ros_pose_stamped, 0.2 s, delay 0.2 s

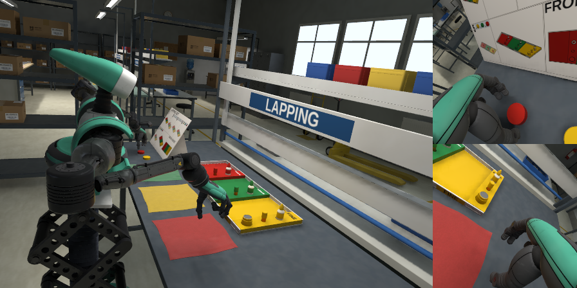R 366 -357 996, 0 1 -100, 100 -4 0, 60, tips 15 9 124, 23 85 125, 7 84 125, -10 40 66, -22 39 60. L 298 699 903, 0 -1 -100, -54 -84 0, 62, tips 15 -9 124, 24 -85 125, 6 -86 125, -10 -40 66, -22 -39 60. Base. Camera 0 -1164 1491, 39 88 -27, 92 -37 11
right_pose: {position: {x: 0.3662, y: -0.3573, z: 0.9956}, orientation: {x: -0.720, y: -0.694, z: -0.003, w: 0.003}}
right_gripper: {position: 0.0602}
right_thumb: {thumb_x: 0.0146, thumb_y: 0.0092, thumb_z: 0.1241}
right_index: {index_x: 0.0233, index_y: 0.0846, index_z: 0.1252}
right_middle: {middle_x: 0.0066, middle_y: 0.0841, middle_z: 0.1247}
right_ring: {ring_x: -0.0100, ring_y: 0.0401, ring_z: 0.0658}
right_little: {little_x: -0.0216, little_y: 0.0388, little_z: 0.0597}
left_pose: {position: {x: 0.2975, y: 0.6985, z: 0.9031}, orientation: {x: 0.960, y: -0.280, z: 0.003, w: 0.002}}
left_gripper: {position: 0.0618}
left_thumb: {thumb_x: 0.0151, thumb_y: -0.0087, thumb_z: 0.1242}
left_index: {index_x: 0.0239, index_y: -0.0852, index_z: 0.1253}
left_middle: {middle_x: 0.0060, middle_y: -0.0857, middle_z: 0.1248}
left_ring: {ring_x: -0.0100, ring_y: -0.0400, ring_z: 0.0662}
left_little: {little_x: -0.0216, little_y: -0.0393, little_z: 0.0597}
base: {forward: 0.0000, left: 0.0000, turn_left: 0.000}

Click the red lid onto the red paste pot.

right_pose: {position: {x: 0.3661, y: -0.3573, z: 0.9958}, orientation: {x: -0.720, y: -0.694, z: -0.003, w: 0.003}}
right_gripper: {position: 0.0601}
right_thumb: {thumb_x: 0.0146, thumb_y: 0.0088, thumb_z: 0.1242}
right_index: {index_x: 0.0233, index_y: 0.0847, index_z: 0.1252}
right_middle: {middle_x: 0.0065, middle_y: 0.0842, middle_z: 0.1247}
right_ring: {ring_x: -0.0100, ring_y: 0.0400, ring_z: 0.0658}
right_little: {little_x: -0.0212, little_y: 0.0393, little_z: 0.0593}
left_pose: {position: {x: 0.2980, y: 0.7000, z: 0.8922}, orientation: {x: 0.960, y: -0.280, z: 0.004, w: 0.002}}
left_gripper: {position: 0.0625}
left_thumb: {thumb_x: 0.0150, thumb_y: -0.0087, thumb_z: 0.1242}
left_index: {index_x: 0.0239, index_y: -0.0846, index_z: 0.1253}
left_middle: {middle_x: 0.0060, middle_y: -0.0851, middle_z: 0.1248}
left_ring: {ring_x: -0.0099, ring_y: -0.0400, ring_z: 0.0656}
left_little: {little_x: -0.0216, little_y: -0.0394, little_z: 0.0600}
base: {forward: 0.0000, left: -0.0001, turn_left: 0.000}
